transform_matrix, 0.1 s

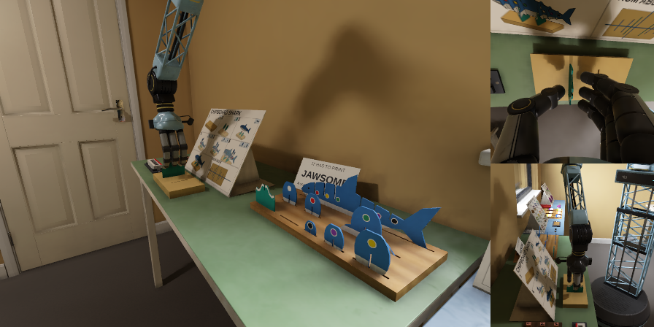R 728 24 89, -10 -8 -99, -75 -65 13, 25, tips 0 -26 175, 30 23 178, 0 22 178, -30 23 178. Camera -100 -380 298, 96 15 -25, 15 -99 -2
matrix: 0.654 -0.751 -0.096 0.728 -0.757 -0.649 -0.083 0.024 0.000 0.127 -0.992 0.089; gripper: 0.025; thumb: 0.000 -0.026 0.175; index: 0.030 0.023 0.178; middle: 0.000 0.022 0.178; ring: -0.030 0.023 0.178

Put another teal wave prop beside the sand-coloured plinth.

matrix: 0.689 -0.719 -0.091 0.721 -0.725 -0.684 -0.083 0.011 -0.003 0.124 -0.992 0.128; gripper: 0.027; thumb: 0.000 -0.027 0.175; index: 0.030 0.024 0.178; middle: 0.000 0.024 0.178; ring: -0.030 0.024 0.178
